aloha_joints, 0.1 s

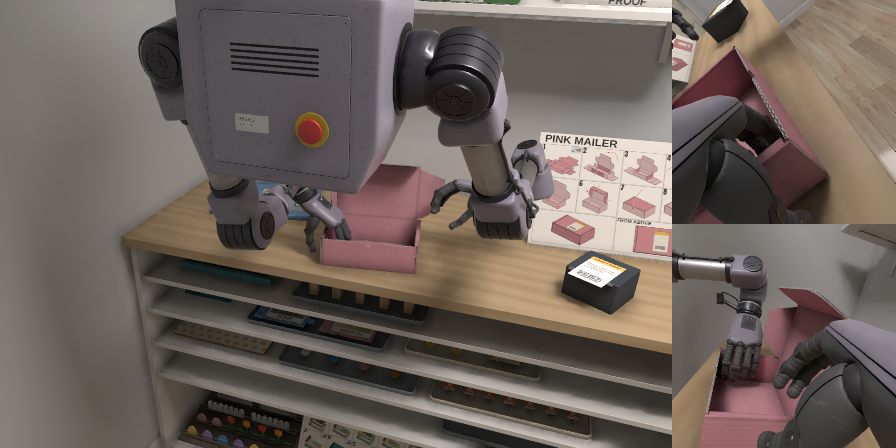R joints 29 13 68 82 -101 -62, 499 -158 992, -29 54 -79, 27 84 47, 40, tips 15 18 124, 23 73 126, 5 73 125, -13 74 121, -35 79 109. L joints 8 -10 94 25 -97 -80, 424 117 888, 0 4 -100, -9 100 4, 49, tips 15 -16 124, 23 -79 125, 5 -80 125, -14 -80 122, -35 -81 109. Torso joints 680. Base. Camera -786 -328 1593, 85 29 -44, 33 -94 1
[0.132, -0.169, 1.638, 0.438, -1.690, -1.394, 0.51, 0.015, -0.016, 0.124, 0.023, -0.079, 0.125, 0.005, -0.080, 0.125, -0.014, -0.080, 0.122, -0.035, -0.081, 0.109, 0.499, 0.221, 1.186, 1.424, -1.763, -1.086, 0.42, 0.015, 0.018, 0.124, 0.023, 0.073, 0.126, 0.005, 0.073, 0.125, -0.013, 0.074, 0.121, -0.035, 0.079, 0.109, 0.680, 0.000, 0.000, 0.000]

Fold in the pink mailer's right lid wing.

[0.133, -0.164, 1.591, 0.432, -1.648, -1.411, 0.43, 0.014, -0.016, 0.124, 0.023, -0.078, 0.125, 0.005, -0.079, 0.125, -0.014, -0.079, 0.122, -0.035, -0.079, 0.110, 0.487, 0.281, 1.166, 1.508, -1.641, -0.817, 0.47, 0.015, 0.016, 0.124, 0.023, 0.075, 0.126, 0.005, 0.075, 0.125, -0.013, 0.076, 0.121, -0.036, 0.082, 0.109, 0.680, 0.000, 0.000, 0.000]
